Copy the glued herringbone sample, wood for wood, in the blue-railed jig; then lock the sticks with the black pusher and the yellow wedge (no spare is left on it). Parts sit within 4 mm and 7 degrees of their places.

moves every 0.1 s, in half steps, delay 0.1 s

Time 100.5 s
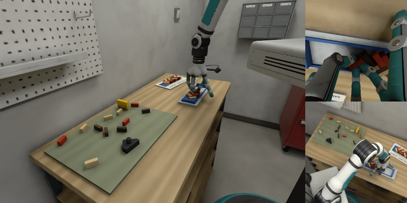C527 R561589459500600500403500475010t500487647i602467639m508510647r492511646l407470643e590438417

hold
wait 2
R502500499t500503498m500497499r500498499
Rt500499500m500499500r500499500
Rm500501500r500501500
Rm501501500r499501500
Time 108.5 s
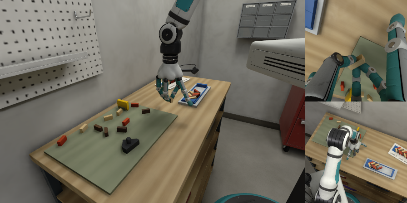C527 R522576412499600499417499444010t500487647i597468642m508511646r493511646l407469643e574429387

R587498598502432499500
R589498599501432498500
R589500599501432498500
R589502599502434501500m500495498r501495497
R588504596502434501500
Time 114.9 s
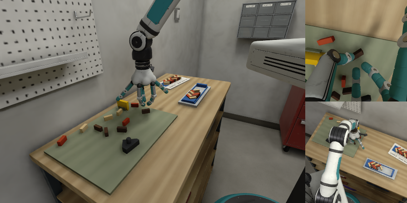C527 R492582411501600500527500404023t500480647i612463629m511516647r489516647l387463629e559446386

hold
hold
hold
R512516503500502500500t500502500m498498500r501498500
R521534506500504500500t500506500m496495500r503495500
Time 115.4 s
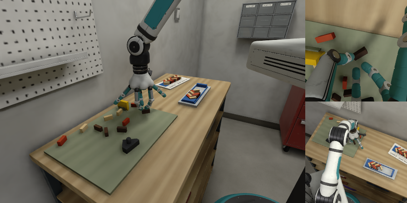C527 R491585410500600500527500404023t500480647i612463629m511516647r489516647l387463629e558449386

R520530503
R510514501t500506499m496495499r504495499
Rt500506499m496495499r504495499
Rt500502499m499498499r501498499
Rt500505497i497501503m498495497r502496497l502501502
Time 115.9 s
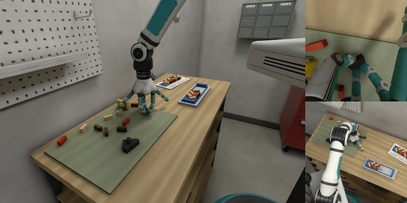C527 R493591411500600500525500403011t500487647i612463629m507511648r492511647l387463629e557451387

Rt500506496i494502505l505502505
R502490499t500507496i494502505m497494497r503495497l507502506
R502482499i494502505l507502506
R502470499i494502505l505502504
R506460500500502500500i494502505r502495498l504501503
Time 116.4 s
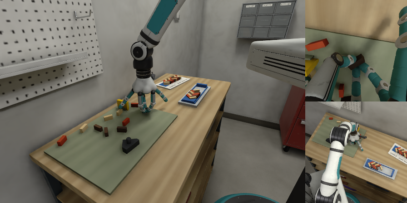C527 R493589411500600500525500403010t500487647i606465635m507510647r492511646l394465635e557450387

R518444511500510500500i494502504
R536438528500522500500l503501502
R564454553500540500500
R590476572500556500500i497501502l503501502
R601492579500564500500i496501502l503501502
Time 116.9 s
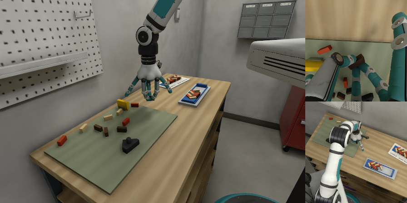C527 R501577417500600500509500400010t500487647i599468640m507510647r492511647l399467639e565439389

R601496579500564500500
R600498581500564500500
R600498581501564498500i498501501m498494497l502501501
R603498580501564498500
R601498579501564498500
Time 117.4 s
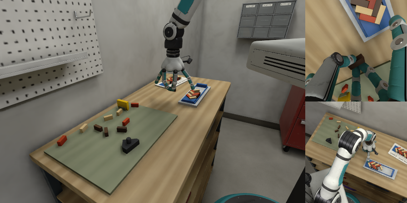C527 R528576440500600500450499413010t500487647i594469642m507510647r492511647l402468641e578433401

R601500579501564498500l502501501
R601504579502564499500
R594510575502560501500l503501501
R582516566500552500500
R560524547501538498500
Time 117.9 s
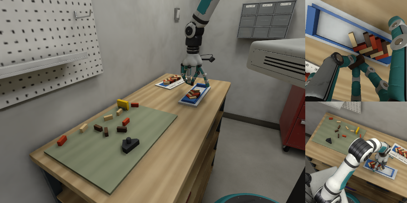C527 R555577461499600500410499457010t500487647i593470643m507510647r492510647l405470642e591433413

R538528527501522498500
R518518511502510499500
R508504502
R502498499500500500500
hold
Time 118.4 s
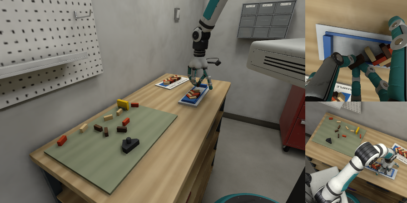C527 R564583469500600500403500476010t500487647i593470643m507510647r492510647l407470643e594436419

hold
R501514498r501494497
R501528496
R500528494
R498518491
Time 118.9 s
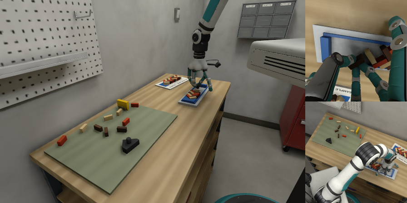C527 R564586469500600500403500476010t500486647i593470643m507510647r492510647l407470643e594439420

R498508485
R498502477
R498500477
R500498477
R503498482
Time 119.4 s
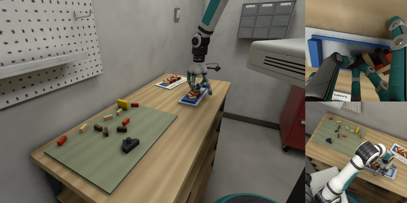C527 R563589465500600500403500476010t500486647i593470643m507510647r492510647l407470643e592439420

R504498486
hold
Rt500507497m499494497r501495498
R502498499
hold
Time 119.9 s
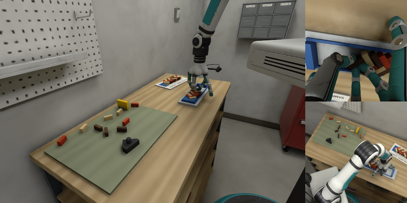C527 R563589462500600500403500476010t500486647i593470643m507510647r492510647l407470643e591438419

Rt500505497m499496498r501497498
Rt500502499m500499499r500499499
R502500499t500499500m500501500r499500500
Rr499501500
Rt500499500m501500500
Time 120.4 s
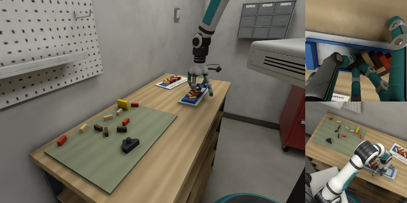C527 R563589462500600500403500476011t500485648i593470643m507511647r492511647l407470643e591439419

Rm501501500r499501500
Rt500497499m502502500r498502500
R501496502t500496499i506498496m504505500r497504500l494498496
R502492507i512496492m503504500l489496493
R502480507t500499500i513496492m503503500r499502500l489496493
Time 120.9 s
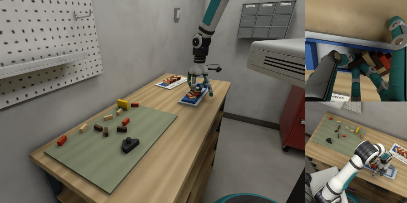C527 R563589462500600500403500476017t500482647i594469642m509513647r490513647l406470642e591439419

R498466501502498501500i510497493r500501500l488496491
R478458482502482501500i508497494l491497493
R455456461500462500500m499500500
R430468437500444500500i503499498m499500500
R415482425500432500500i504499496l498499498
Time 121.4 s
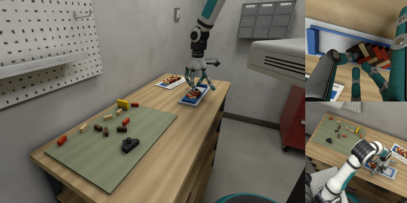C527 R558581459500600500407500462022t500481647i609465633m512516647r489515647l389464631e591433413

R408490419500426500500
R406494419498424499500
R408496417498424501500
R408498417499426502500
R406498419499426502500
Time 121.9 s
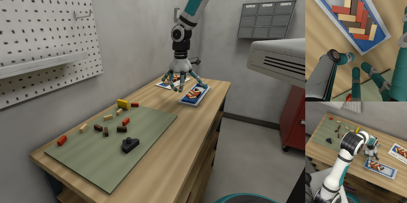C527 R533578438501600500452500412022t500481647i612464629m511515647r489515647l388463629e579433401

R406498419499426502500
R408498419499426502500
R408498417500426500500
R408498417498426499500
R408498419498424501500
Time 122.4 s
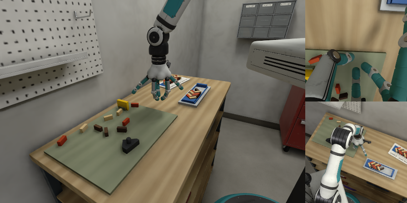C527 R507578416501600501521501402022t500481647i612464629m511515647r489515647l388463629e566438388

R408500419499424502500
R408504419499428502500
R415510425499432502500
R427516435499440502500
R449524453499458502500
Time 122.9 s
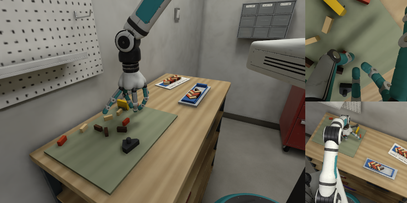C527 R481580395501600500579500438022t500481647i613464629m511515647r489515647l387463629e555449377

R470528471499474502500
R489518489499488502500
R497504495
hold
hold
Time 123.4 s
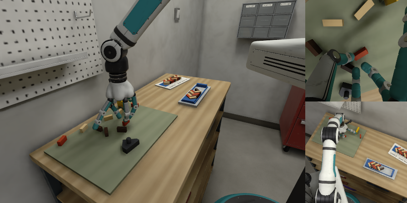C527 R473585387500600500591500458022t500481647i612464629m511515647r489515647l387463629e550457373

R508516510500500500500t500502500m499498500r501499500
R513534520t500505500m497496500r503496500
R512530518t500505500m497496500
R506514508t500506500m497495500r503496500
Rt500506500m497495500r503496500
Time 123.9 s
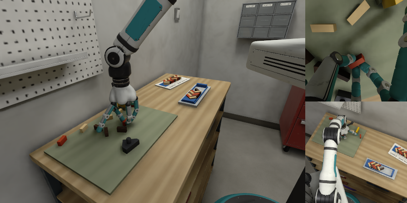C527 R474591390500600500591500458014t500485647i612464629m508512647r491512647l387463629e550460375

Rt500502499m499498499r501499499
Rt500505496i498501502m498496497r502496497l502501502
Rt500506495i495502505m497495496r503495496l504502504
R502490499t500507496i494502505l506502505
R502480499i494502505r502496498l506502505
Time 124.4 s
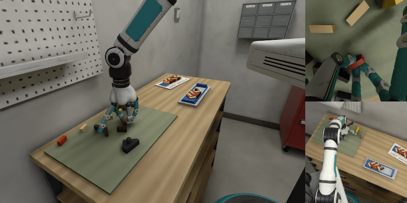C527 R475591390500600500591500458010t500487647i610465632m507511647r493511646l390464631e550460375

R502470501i494502505l506502505
R505462503i494502505l506502505
R524452517500504500500i494502504r502495498l506502504
R546444535500512500500l506502504
R574454557500520500500i497501502l507502504
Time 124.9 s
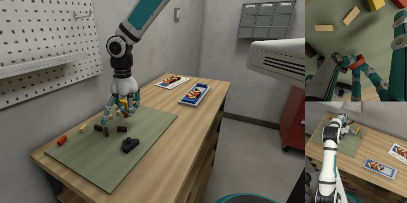C527 R478581393500600500590500456010t500487647i600468639m507511647r492511647l399467639e553453376

R592472573498524499500i495501503l506502504
R601486579498526499500
R602492582500528500500
R604496582502528499500
R605498580501526498500
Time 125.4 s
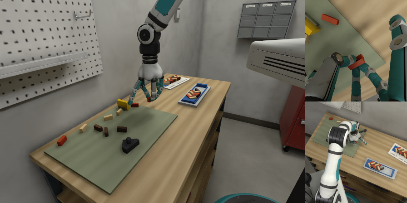C527 R503576414499600500576500435010t500487647i595469642m507511647r492511647l406470643e565438386

R603498580501526498500
R602498582501528498500
R602498582501528498500
R605498580502526501500
R605498580502526501500
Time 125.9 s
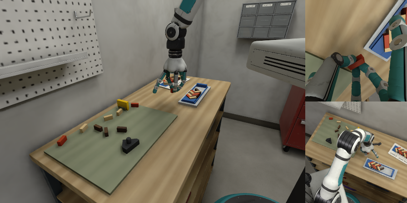C527 R530576436500600499557500418010t500487647i595469643m507511647r492511647l406470643e578432398

R603498580501528498500
R602500582501528498500
R601504579501526498500i499501500m499495498l501500500
R596510574502524499500
R584516564502522499500
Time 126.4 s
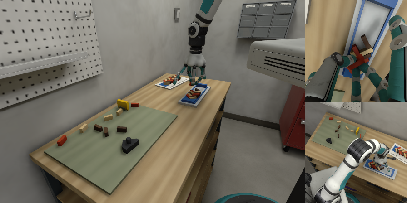C527 R558577458500600499535499406010t500487647i594470643m507511647r492511647l407470643e591430410

R562524548500516500500
R540528529500510500500
R520518512
R506504502502502499500
R501498498
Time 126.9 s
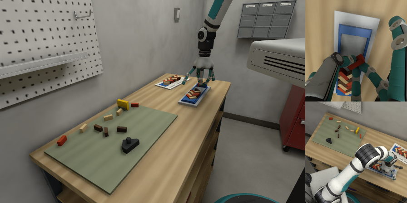C527 R570583468500600499525499403010t500487647i594470643m508510647r492511647l407470643e598435419

hold
R502500499
R502514499
R501528496500498500500
R498530493
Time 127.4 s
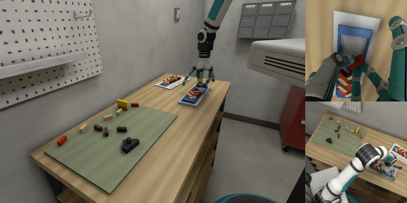C527 R570585467500600500524500403010t500487647i594470643m508510647r492511647l407470643e597436419

R496522491r501495497
R491510489
R487502486
R485498486
R485498488
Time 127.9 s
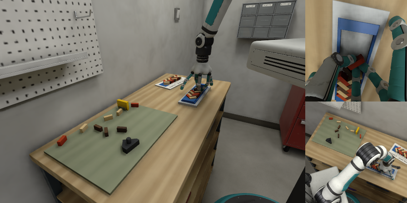C527 R567589465500600500525500403010t500487647i594470643m507510647r492510646l407470643e594439421

R486498490
R489498493
hold
hold
hold
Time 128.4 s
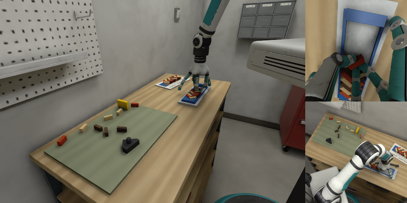C527 R564589463500600500525500403010t500487647i594470643m507510647r492510646l407470643e592439419

R502500499t500503498m499497498r500497499
Rt500499500m500499500r501500500
R501500498m500501500r500501500
Rm501501500r499501500
R502498499t500500499m501501500r498501500
Rt500499500m501502500r498502500
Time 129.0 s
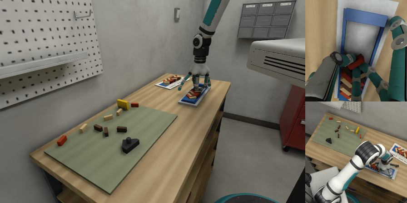C527 R564590463500600500525500403012t500485647i594470643m508511647r493511646l407470643e592439420

R506498500t500496500m503504500r496504500
R508494502t500496500r495505500
R510478503
R505464497t500499500i501500499r498503501l499500499
R484456481500502500500i510497494r500500501l490497494
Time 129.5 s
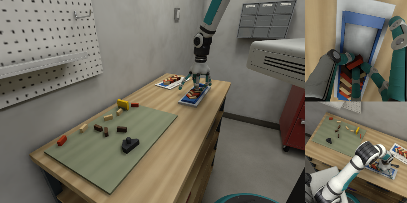C527 R565588464500600500525500403022t500481647i594470643m511515647r488515646l407470643e593438419

R459456460500506500500i511496493r501499501l485495490
R434468439500508500500i511496493l486495490
R417480424500508500500i509497493l491497493
R410488418500510500500i508497494l494498495
R411494416499510502500l496499497
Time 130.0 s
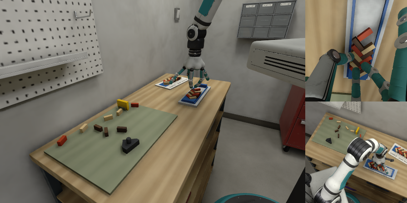C527 R552579452501600500520500402022t500480647i607466634m511515647r489515647l392465633e588431409

R411496416499510502500i503499497l497499498
R411498416499510502500
R410498418498510501500
R410498418498510501500
R411498416499510502500
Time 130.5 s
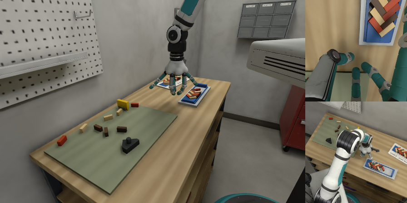C527 R526578429500600500511500401022t500480647i612464630m511515647r489515647l388463630e576432396

R411498416500510500500l499500499
R411498416500510500500
R408498417499510502500
R410498418499510502500
R410498418499510502500l498499498
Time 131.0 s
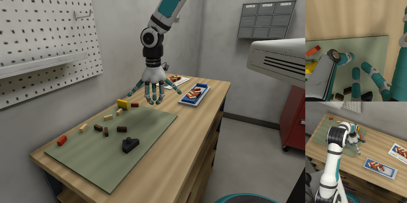C527 R501578407501600501501501400022t500480647i612464629m511515647r489515647l389464631e564438383

R411500416499510502500
R413504416498510501500
R419510424498508501500
R428516435499508502500
R449524451
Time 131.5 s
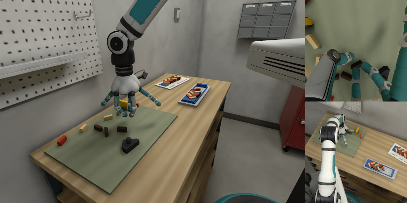C527 R477580385501600500492500400022t500480647i612464629m511515647r489515647l387463629e553450372

R471528469499504502500
R489518487
hold
hold
hold
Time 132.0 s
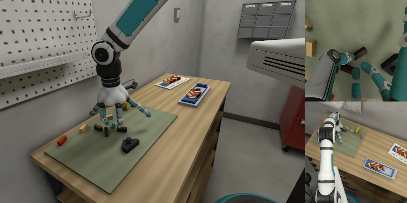C527 R469585377500600500488500401022t500480647i612464629m511515647r489515647l387463629e549459368

hold
hold
R502498501
R501498502
hold
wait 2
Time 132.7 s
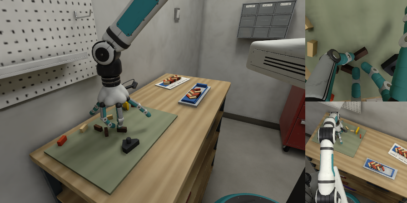C527 R469585378500600500488500401022t500480647i612464629m511515647r489515647l387463629e549459368

R513516497t500504500m498497500r502497500
R524532496t500506500m497495500r503496500
R519530497t500506500m497495500r504496500
R511514499t500506500m496495500r504495500
Rt500501499r504495499
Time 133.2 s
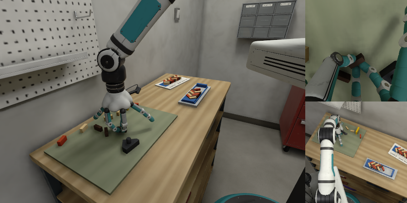C527 R472590377500600500488500401013t500486647i612464629m509512647r492512647l387463629e548460368

Rt500503498m498497498r501497498
Rt500507496i497501503m497495496r502496496l503501502
Rt500508496i495501504l506502505
R502492499t500508496i494502505l507502506
R502482499i494502505r502496498l504502504
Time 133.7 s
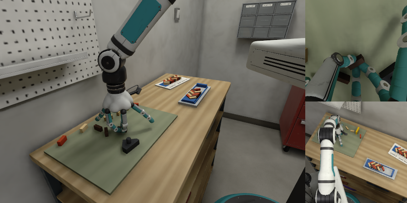C527 R472591377500600500488500401010t500487647i609465632m507511647r493511646l394465635e548460368

R502470501i494502505m498495497l502501501
R505460503500502500500i494502504l501500500
R522452518500508500500i494502504r503495498l502500501
R540446538500514500500i494502504l505502504
R564456563500522500500i495502503m499494498r502495498l506502504
